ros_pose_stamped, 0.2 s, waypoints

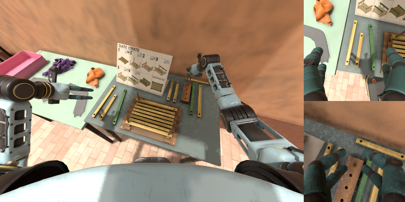R 698 -289 958, 53 3 -84, 5 -100 0, 29, tips 19 -22 131, 19 23 131, -19 22 131, -19 -22 131. L 432 360 1082, 56 -8 -82, -15 -99 0, 112, tips 19 66 131, 19 -66 131, -19 -66 131, -19 66 131. Base. Head 0 57. Camera 123 1 1488, 54 0 -84, 0 -100 0
right_pose: {position: {x: 0.6983, y: -0.2891, z: 0.9579}, orientation: {x: -0.960, y: -0.024, z: -0.278, w: 0.007}}
right_gripper: {position: 0.0286}
right_thumb: {thumb_x: 0.0186, thumb_y: -0.0222, thumb_z: 0.1311}
right_index: {index_x: 0.0186, index_y: 0.0226, index_z: 0.1312}
right_middle: {middle_x: -0.0186, middle_y: 0.0225, middle_z: 0.1310}
right_ring: {ring_x: -0.0186, ring_y: -0.0224, ring_z: 0.1311}
left_pose: {position: {x: 0.4321, y: 0.3602, z: 1.0816}, orientation: {x: 0.951, y: -0.072, z: 0.299, w: 0.022}}
left_gripper: {position: 0.1117}
left_thumb: {thumb_x: 0.0186, thumb_y: 0.0660, thumb_z: 0.1311}
left_index: {index_x: 0.0186, index_y: -0.0661, index_z: 0.1310}
left_middle: {middle_x: -0.0186, middle_y: -0.0661, middle_z: 0.1310}
left_ring: {ring_x: -0.0186, ring_y: 0.0660, ring_z: 0.1311}
base: {forward: 0.0000, left: 0.0000, turn_left: 0.000}
head: {pan: -0.001, tilt: 1.001}

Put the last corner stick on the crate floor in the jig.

right_pose: {position: {x: 0.6995, y: -0.2891, z: 0.9521}, orientation: {x: -0.960, y: -0.025, z: -0.278, w: 0.007}}
right_gripper: {position: 0.0288}
right_thumb: {thumb_x: 0.0186, thumb_y: -0.0221, thumb_z: 0.1306}
right_index: {index_x: 0.0186, index_y: 0.0221, index_z: 0.1306}
right_middle: {middle_x: -0.0186, middle_y: 0.0223, middle_z: 0.1310}
right_ring: {ring_x: -0.0186, ring_y: -0.0232, ring_z: 0.1315}
left_pose: {position: {x: 0.4319, y: 0.3600, z: 1.0817}, orientation: {x: 0.951, y: -0.072, z: 0.299, w: 0.022}}
left_thumb: {thumb_x: 0.0186, thumb_y: 0.0661, thumb_z: 0.1310}
left_index: {index_x: 0.0186, index_y: -0.0662, index_z: 0.1310}
left_ring: {ring_x: -0.0186, ring_y: 0.0662, ring_z: 0.1310}
